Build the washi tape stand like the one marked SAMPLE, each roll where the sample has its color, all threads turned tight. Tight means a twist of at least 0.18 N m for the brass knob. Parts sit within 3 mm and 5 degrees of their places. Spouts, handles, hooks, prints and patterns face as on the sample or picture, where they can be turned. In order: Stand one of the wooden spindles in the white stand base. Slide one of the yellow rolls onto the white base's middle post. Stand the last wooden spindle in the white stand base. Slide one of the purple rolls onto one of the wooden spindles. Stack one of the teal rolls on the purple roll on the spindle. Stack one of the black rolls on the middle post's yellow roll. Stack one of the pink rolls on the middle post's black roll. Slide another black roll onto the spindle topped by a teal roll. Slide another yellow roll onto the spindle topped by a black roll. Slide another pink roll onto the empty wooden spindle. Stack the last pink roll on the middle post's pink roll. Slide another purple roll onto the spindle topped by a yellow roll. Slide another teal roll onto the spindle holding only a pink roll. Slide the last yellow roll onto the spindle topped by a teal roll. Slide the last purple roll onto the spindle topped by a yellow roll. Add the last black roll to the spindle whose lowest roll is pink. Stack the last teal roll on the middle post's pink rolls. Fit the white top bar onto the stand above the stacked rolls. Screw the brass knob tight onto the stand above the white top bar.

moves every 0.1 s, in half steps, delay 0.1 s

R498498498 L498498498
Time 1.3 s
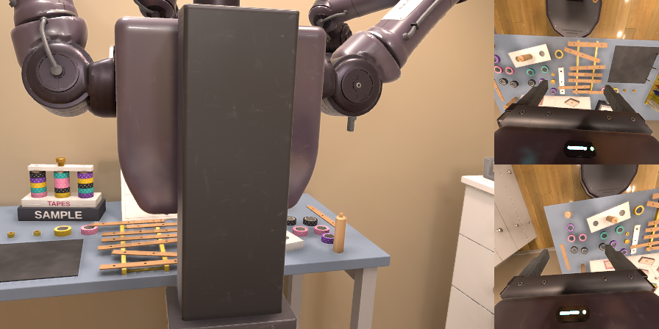C514 R551548538500600500402500479110e593464475 L457545512500600500402500479110e413445449

R498494498 L498494498
R498484498e498484504 L498486498e502486504
R498470496e500470504 L498472496e502470504
R498458496e498460504 L498460496e502460504
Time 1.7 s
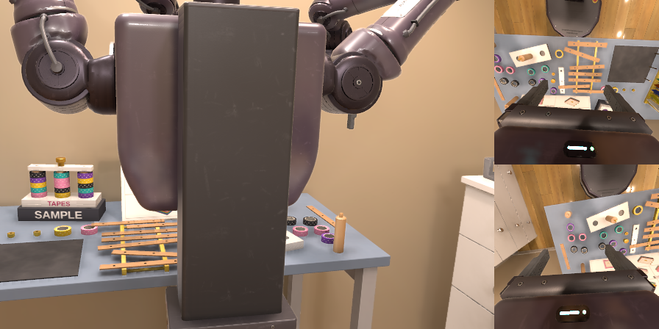C514 R551545538500600500402500479110e593463475 L457542512500600500402500479110e413444449

R498450496e496456502 L498450496e500458500
R500446498e494454500 L498446498e500458498
R498454498e496456502 L498454498e502460502
R498460498e498460504 L498460498e502460504
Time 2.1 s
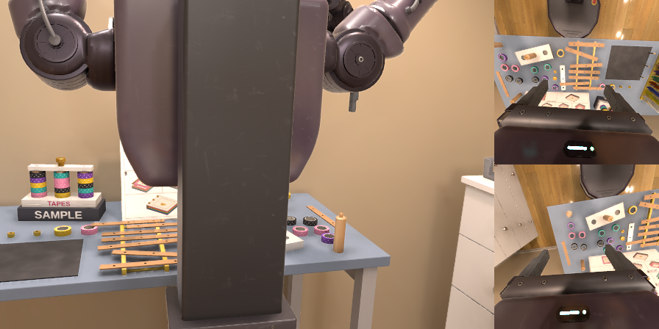C514 R551534538500600500402500479110e592453475 L457531512500600500402500479110e413435448

R498460498e498460504 L500462498e502460504
R498460498e498460504 L500462498e502460504
R498460496e498460504 L498460496e502460504
R498460496e498460504 L496460496e502460504
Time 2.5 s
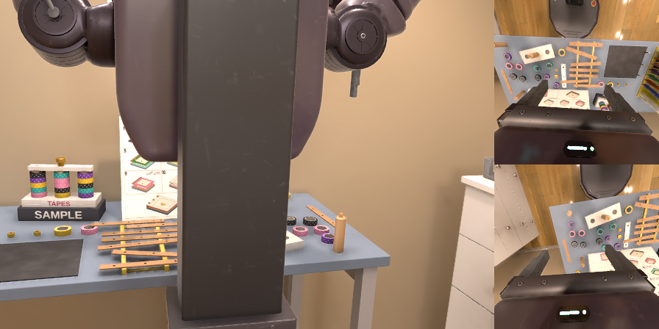C514 R551526538500600500402500479110e592444475 L457523512500600500402500479110e413426449

R498458496e498460504 L498460496e502460504
R498460496e498460504 L498462496e502462504
R498466498e500462506 L498468498e501462508
R498478498e499470508 L498478498e501470510
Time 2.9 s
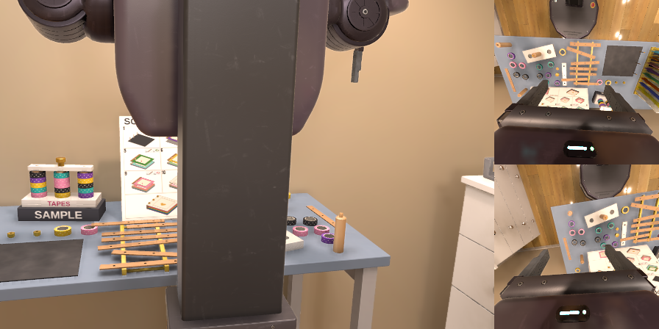C514 R551517538500600500402500479110e592435475 L457514512500600500402500479110e413417449

Le501486508
hold
hold
hold
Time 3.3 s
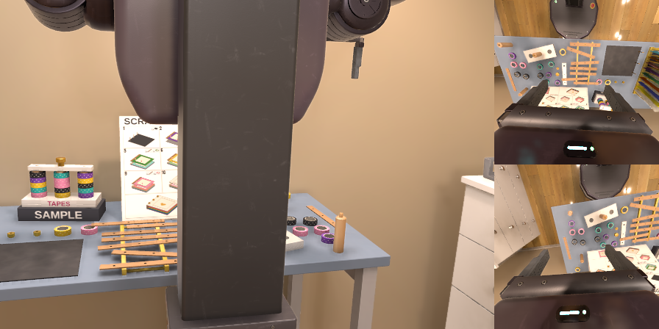C514 R551516538500600500402500479110e593432476 L457513512500600499402500479110e413413450

hold
B500499501
B502493504
B505482509
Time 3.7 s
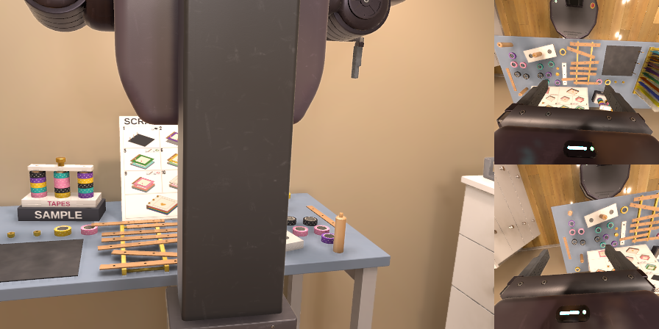C514 R551515538500600500402500478110e593432476 L457512512500600500402500479110e413413449

B508471515
B510463520
B512456524
B514451527
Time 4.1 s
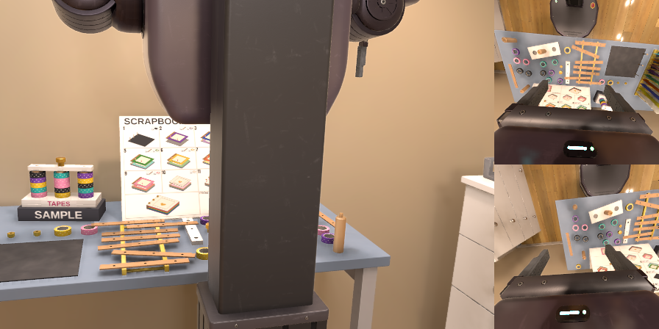C514 R557515547500600500404500473110e601432486 L465513517500600500404500474110e423413452

B515448528
B515448528
B514451527
B513456525
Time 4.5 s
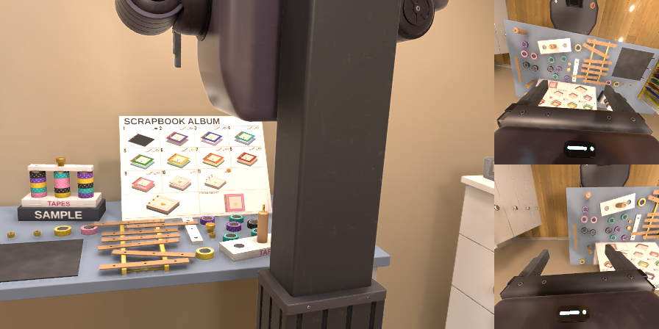C514 R568516565500600500406500465110e616432506 L479512526500600500406500465110e441413457

B511462521
B509470516
B505480511
B502491505
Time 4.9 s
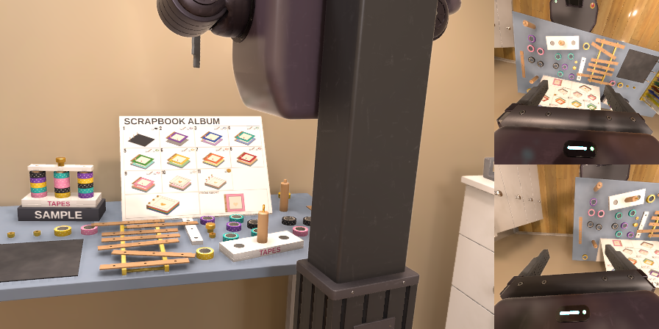C514 R574516577500600500408499460110e626431523 L487513533500600499408500460110e455413462

hold
hold
hold
hold
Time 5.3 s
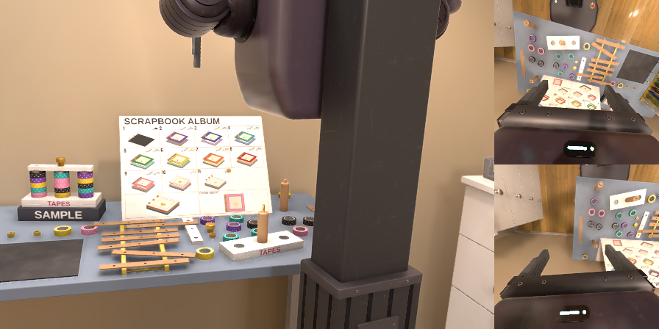C514 R573515577500600500409500459110e627431525 L486512532500600500409500459110e456413462

hold
hold
hold
hold
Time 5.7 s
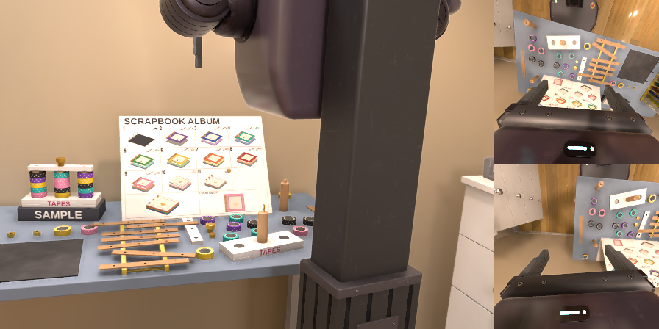C514 R574516578500600500409500459110e627432525 L488513534500600499409500459110e457413463

hold
R497504497502496501500 L497508497499494498500
R496512499504492501500 L499522504495484496497e481516536
R496516501504492501500 L499540510490468493500e460534561
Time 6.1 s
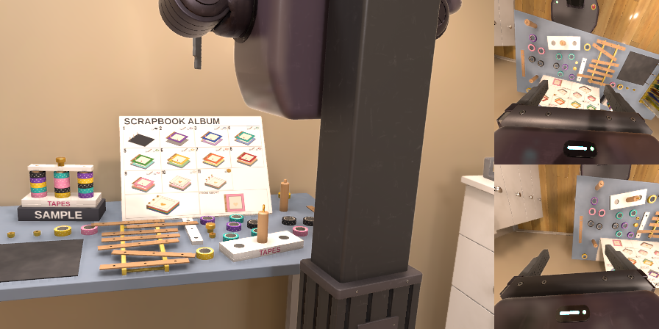C514 R574516578499600501410500457110e628432525 L487514533501600499410500456110e456414464

R493518502506490502496 L496556513486454490495e453544570
R489530501507486504500 L494562515485448487500e457548563
R488540499511482505493 L492560512485446485497e456550552
R487544496512482508500 L495556509488446484500
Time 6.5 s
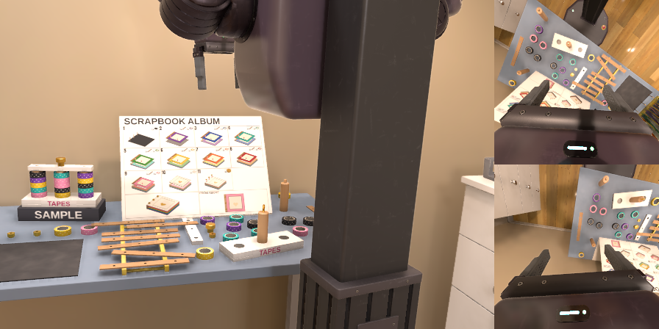C514 R572523579497600505414500449103e630434526 L486526537511599489431500428103e447422477

R487544496512482508500 L497554510490444485500e437566532
R487544496512484508500 L496554513492444483500e424584524
R485544496512486510496 L494554515495444482497e426586512
R483546495512486510500 L492554514497444480500e428586496
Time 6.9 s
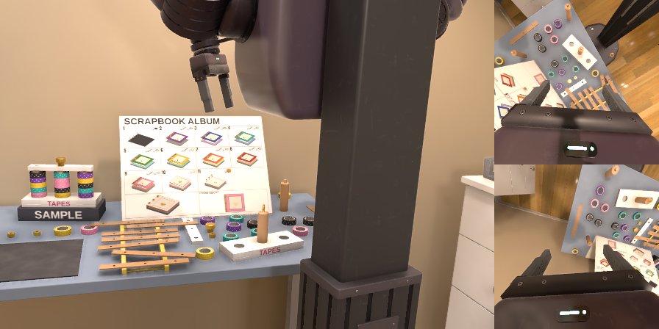C514 R569533579490598514421500438099e634441528 L486539540529595490468500405100e433437484

R483546493512488510500 L494552513499444481500e437582486
R486544492512490510500 L495550511499446481500
R486544490512492510495 L495550511501446482496
R484544489509494511500 L495550511505444483500
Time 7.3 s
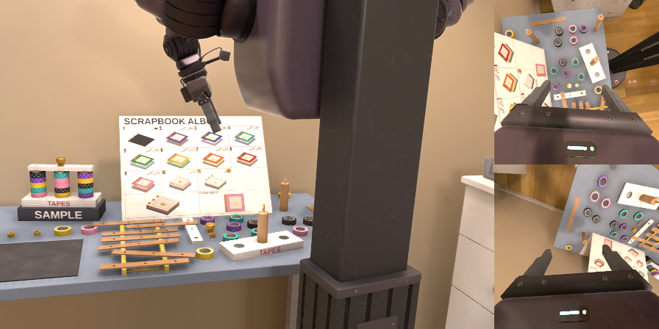C514 R565544578481596521427500432095e639449529 L484551544544590504511500401096e419455481

R483542487509494511500 L493548510507444483500
R483542487512496510500 L493546510506446485500e467570463
R484542485512498510495 L493546510508446488497
R482542482510498509500 L493546509510446488500
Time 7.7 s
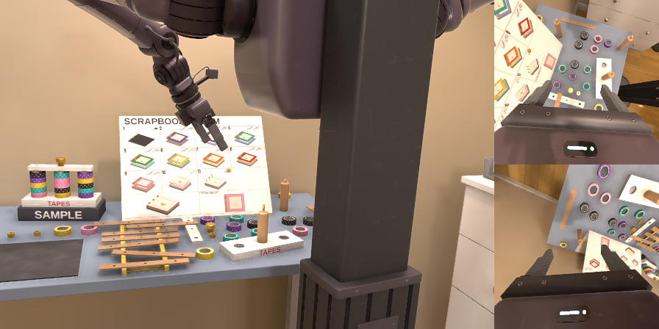C514 R561554576472592528430500429090e643458530 L483562547547584528551500414093e411469473

R482540482510500509500 L494544507512448489500
R482540482510502509500e506538508 L492544506511448491500
R483538481507502510495e505542505 L492542506510448494496
R481536478508504509500e510556501 L493540504509448496500
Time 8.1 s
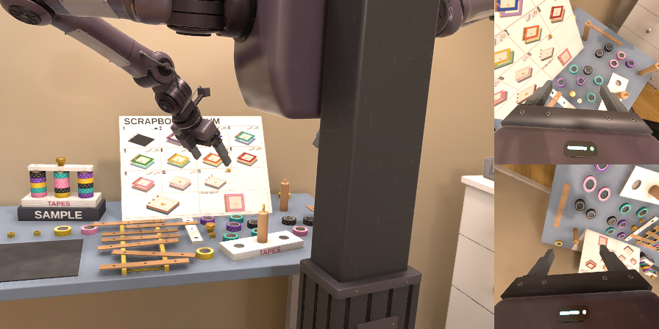C514 R557563572466588534429500429085e646467531 L481572549537577552581500442089e407481467

R481532478508506509497e514568494 L493540502509448496500
R484530477507506506500e517578484 L492540500507448496500
R484528477507508506500e516590471 L490538497507450498496
R484528475505510505500e516600459 L489536495506448500500
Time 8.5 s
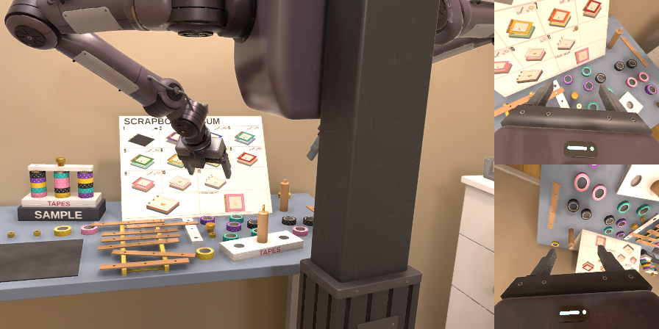C514 R553571568463584540426500432081e648481530 L480582550515573566598499478085e408491470

R483526472505512504495e508598457 L492536491504448501500
R481522472505512504500e499586458 L493534490502450501500
R481520472503512503497 L493532490502450501496
R485520471500514500500 L492530485500450500500
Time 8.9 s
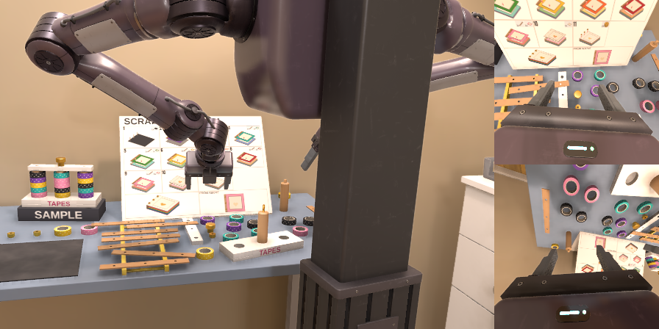C514 R549577563465581547420500440073e650500521 L478590548488572569598500518081e413502477

R485516471500514500497 L494526484496452499500
R485514471500514500500 L495524482494454498500
R487514471499514498496 L493524479495454496496
R490512470495516496500 L494522477493452494500
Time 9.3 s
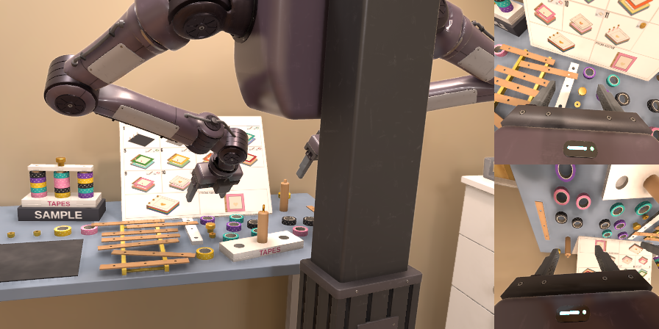C514 R546581557471582550414500449066e649513514 L477596545465574557585500552077e421521474

R492512469493516496497 L494522476491452493500
R494512469491516495500 L496520472492450491500
R494512471489514495496 L498518470491448489496
R498512470489512495500 L499518466492446485500
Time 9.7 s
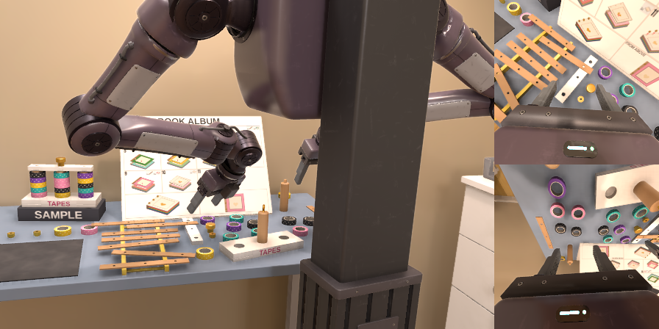C514 R544583551479586547408500460059e644522512 L476601540452580536559499581073e431538465

R502510470487512494497 L500516465492446483500
R506510473485510496500 L499512466493446481500
R508510473485508496500 L502510465495446480496
R510510474485506494500 L502510463498444479500
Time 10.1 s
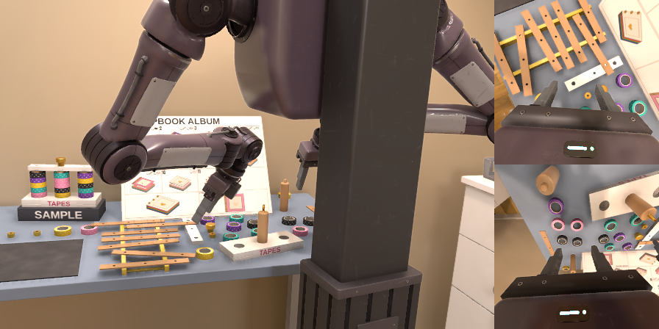C514 R545586545486591539406499467056e639532498 L476604532454588510521500598069e444548457

R513510477485504494495 L503510468500444477500
R515510477483502493500 L502508470503446476500
R518510474483502493497 L503506468505446476496e537514458
R520510473485500496500 L505506468509446476500e537510457
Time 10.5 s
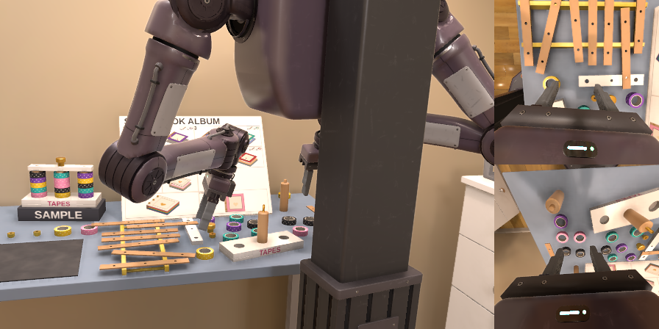C514 R548589540492596527405500470048e629540477 L476606525471595494478500597065e454554448

R522510473485498496500 L504504470511446476500
R522510473485498494500e444504434 L506504473512446479500
R522510473485496494496e449500446 L507504475514444479496
R522510473485496494500e459496455 L507504475518444482500
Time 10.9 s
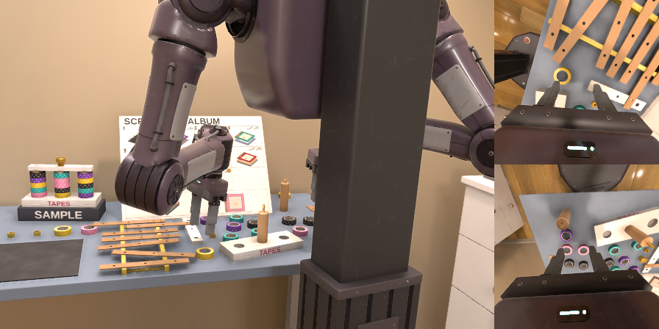C514 R553591534495599515405500468044e618541460 L477608519492599494439500579061e464556437

R524508476487496494500e467494463 L509502477519446483500
R521506477488496497500e475494470 L509502482521446485500
R519504478490496497500e481494478 L509502484522448488497
R516504482493496496500e486494484 L506500485521452491500
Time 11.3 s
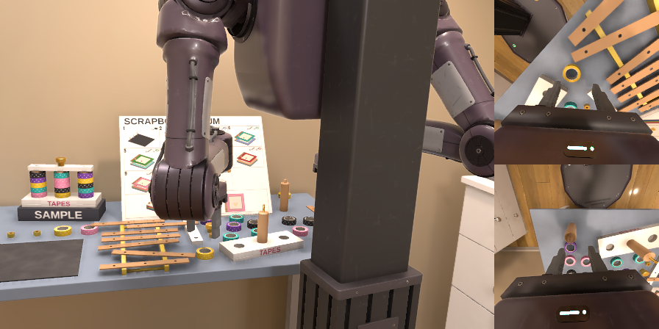C514 R558593528498600505406500465044e609539451 L479609514505600509412500547058e480554424

R513504485495496496500e489494487 L506500487518458495500
R507504490e494496492 L502500492511476497500
R503500497e499500498 Le514490487
hold
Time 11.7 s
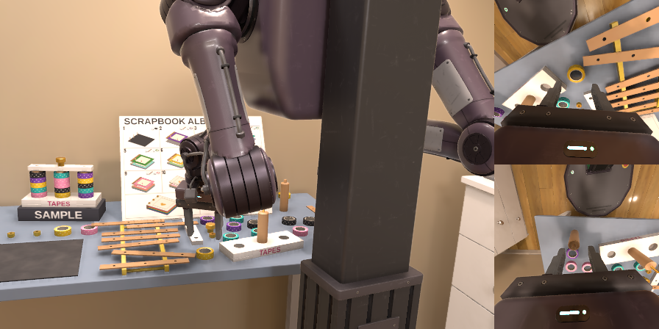C514 R560594526499600502407500463044e607538448 L480609512505598521403500523058e500549417

R499500498498500499500 L501500498504492499500
R502500494498500499497 L503500497509484498500e538482490
R506500493498498499500 L503500497506486500500
R505500495 L503500497504492499500
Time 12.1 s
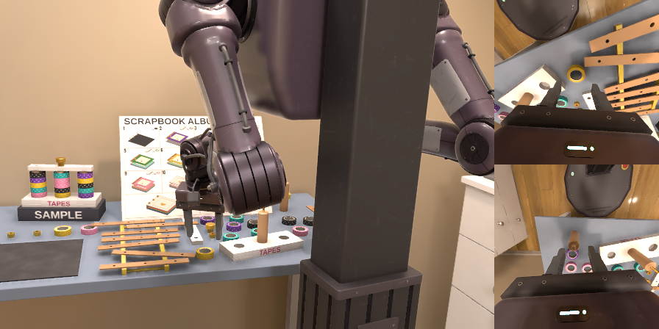C514 R560594525500600501407500463044e606538448 L480609512504597525401500516058e503547415

hold
R501500498 L498500499
hold
hold
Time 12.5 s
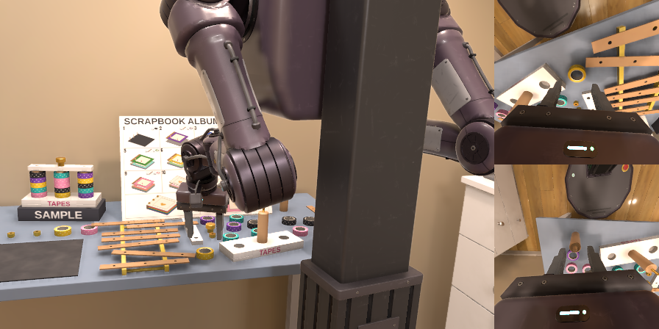C514 R561594525500600500408500462041e606538447 L480609512504596526401500514058e507545415

hold
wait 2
Le484500491
hold
R500504500 L501502498e484500491
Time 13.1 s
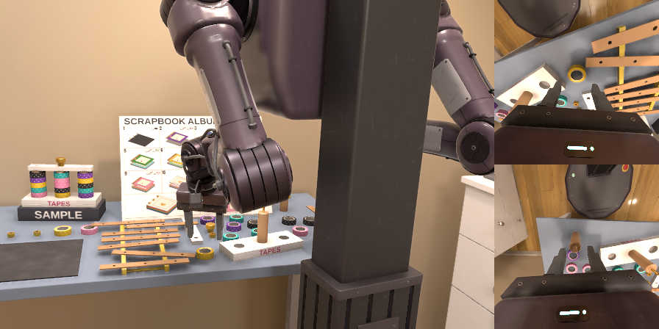C514 R561594525500600500408500462041e606538447 L480609512504597526401500514058e505545414

R502512501 L501512498500498500500e497500497
R504524501 L501522498
R504538501 L502528499
R502546501 L501530498e507498504
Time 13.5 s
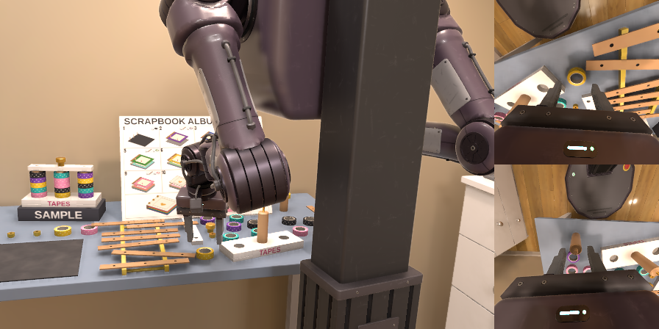C514 R561598525500600500408500462041e606538447 L480613511504597526401500513058e505545413

R500542500 L501530498e498500499
R501530498 L498524499
R501518498 L499518498
R500510500 L501510498e494502498
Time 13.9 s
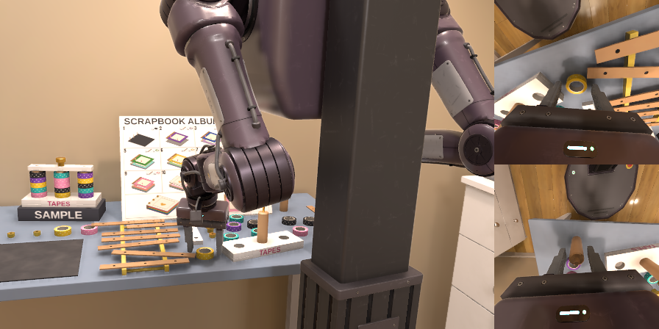C514 R562606525500600500408500462041e608538450 L480619511503597526401500513058e506545414

Le490502497
hold
R499498498500500500460 L500498500500500500479
hold
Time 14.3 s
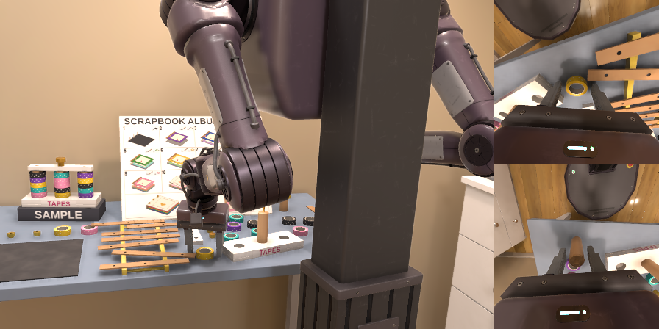C514 R561607526500600500408500462041e608539450 L480620511504597526401500513058e505545414

hold
hold
hold
hold
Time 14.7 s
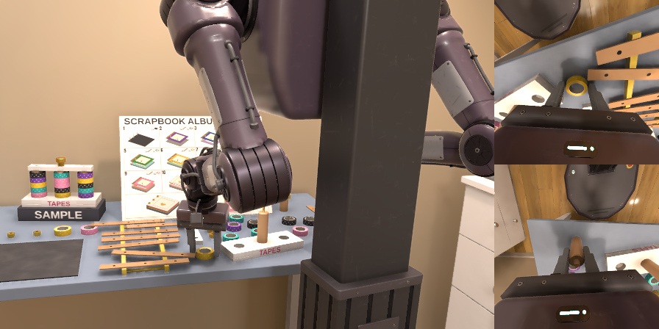C514 R561607526500600500408500462025e609539450 L480620511503597526401500513041e505545414

hold
hold
R494490500 L501500498500500500495
R480480503
R456474508
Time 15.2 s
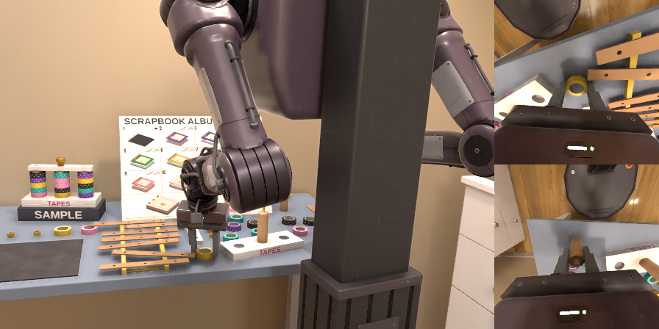C514 R560606526500600500407500462025e609539450 L480620511503597526401500513041e505545414

R434470512 L498500499
R420470517498500499500
R413474519
R412478518
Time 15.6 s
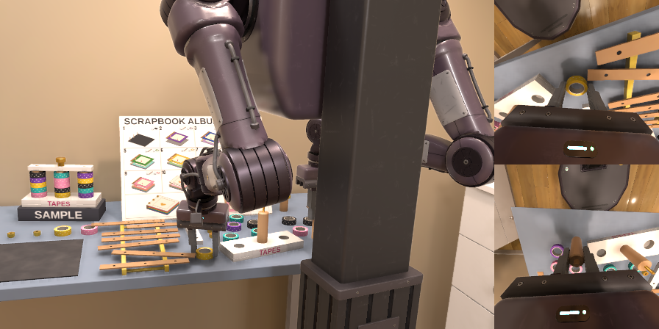C514 R545600529500600500407500462025e608546462 L480620511503597525401500513041e505545414

R416484516
R437498511
R459512505
R479514500
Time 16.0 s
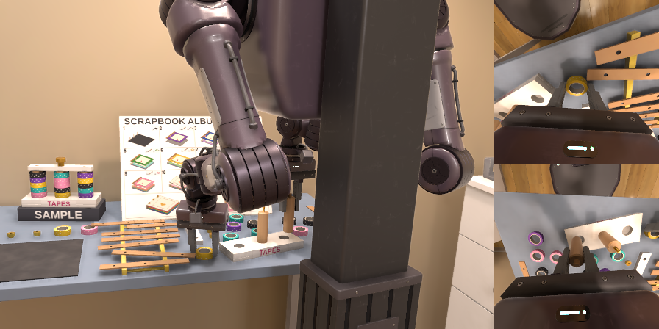C514 R529598533501600499407500462025e599554475 L480620511504597525401500513041e505545414

R494508498
R500504500
hold
hold
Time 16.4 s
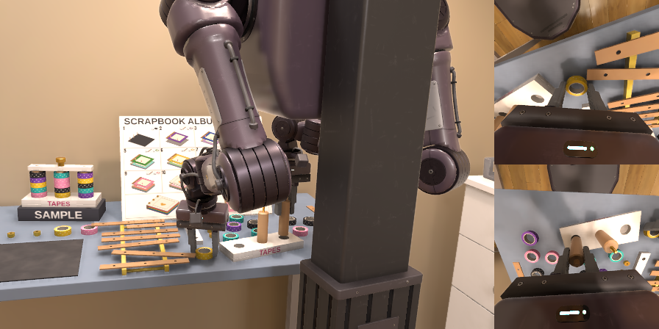C514 R528600533500600499407500462025e598555477 L480620511503597526401500513041e505545414

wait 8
R503498497
hold
R501498496
hold
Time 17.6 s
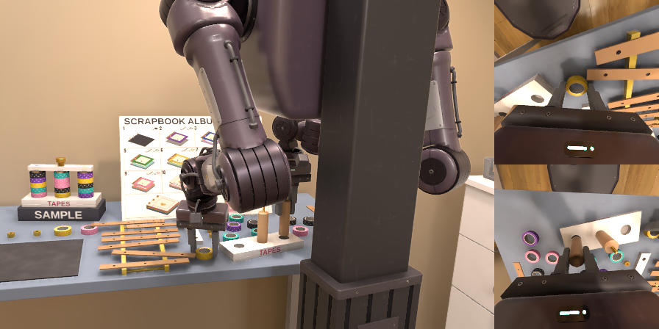C514 R528600533500600499407500462025e598555477 L480620511503597525401500513041e505545414

hold
R502506499
R502512499
R501512498
R501510498
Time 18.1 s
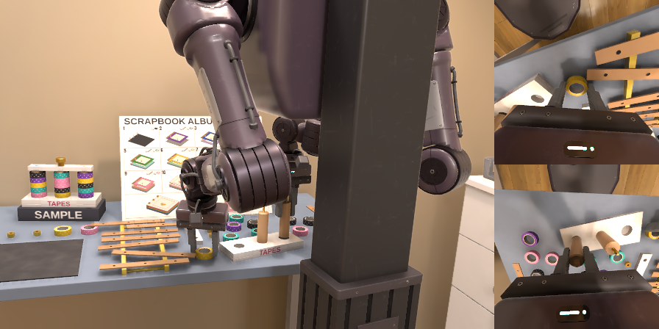C514 R528601532500600499407500462025e598555477 L480620511503597525401500513041e505545414

R501508498
R501508498
R501506498
hold
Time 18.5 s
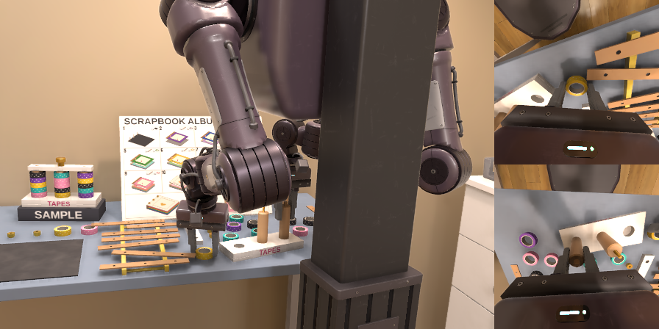C514 R528603533500600499407500462025e599555477 L480620511503597525401500513041e505545414

hold
R501508498
R501512498
R501514498
R501516498
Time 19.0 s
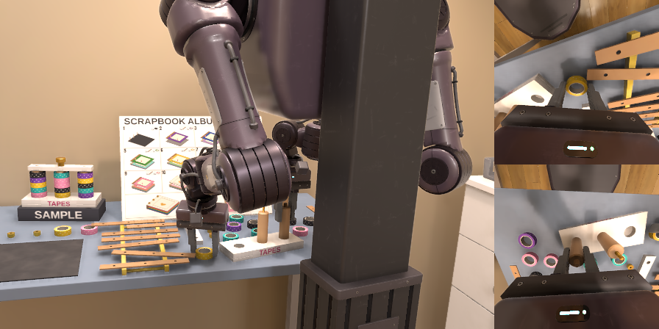C514 R528605533500600499407500462025e599555477 L480620511503597526401500513041e505545414

R501514498
R501516498
R501518498
hold
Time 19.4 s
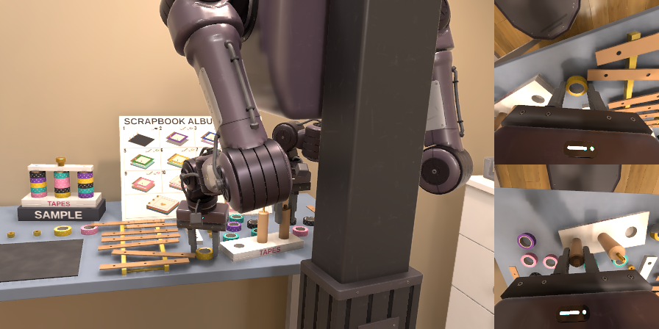C514 R528605533500600500407500462025e599555478 L480620511503597526401500513041e505545414

hold
R501512498
R501506498
R501502498
R501498498
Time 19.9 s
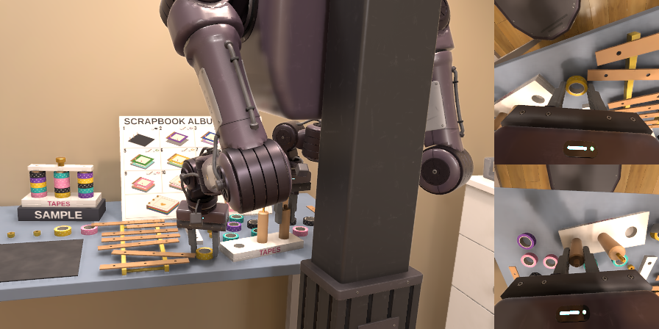C514 R528605533500600500407500462025e599555478 L480620511504597525401500513041e505546414

hold
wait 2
R501500498500500500517
hold
hold
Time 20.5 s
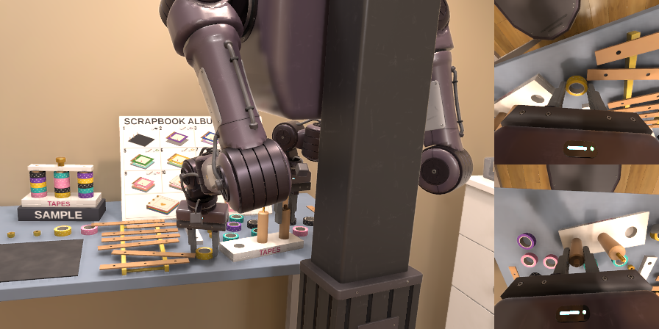C514 R528605533500600500407500462025e599555477 L480620511503597525401500513041e505545414

hold
hold
hold
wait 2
R501486498 L502488499
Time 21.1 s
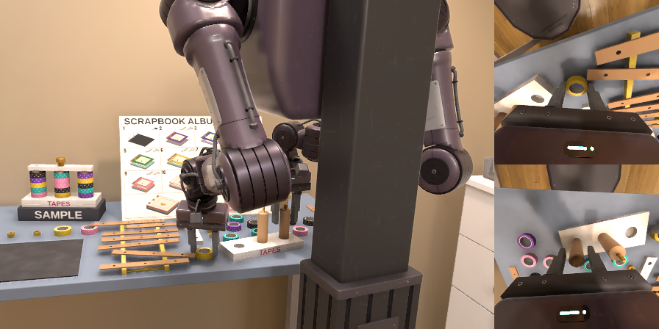C514 R528605532500600499407500462042e599555477 L480620511503597525401500513041e505545414

R501468498 L504476499
R501444498 L510462501
R501424504502502501500 L517450505
R502420521506510502500 L526442510
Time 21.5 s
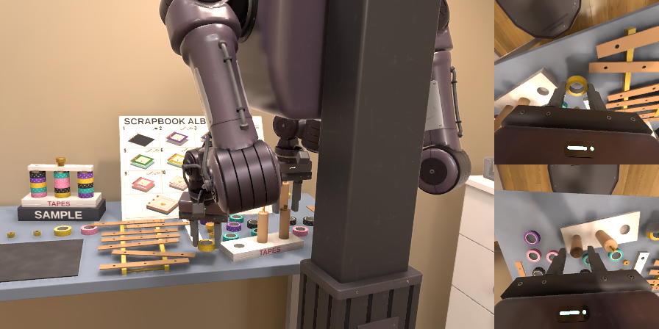C514 R528596533500600500407500462042e598555477 L482613512503597526401500513041e502546412

R503430542510518503500 L535440514
R503460570518526503500 L547444518
R506490589524534505500 L555446520
R509508598524538505500 L559450521
